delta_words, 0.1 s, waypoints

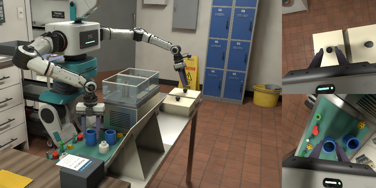R -224 641 1241, 0 100 0, 100 0 -3, 52. L 338 569 1933, 32 94 -13, -39 0 -92, 50. Base. Camera 687, 1 32 95, 100 -3 0

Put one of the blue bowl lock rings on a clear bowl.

R right 5 up 97 away 9 ccw 15 close 12 L up 1 tipaway 0 B500500500
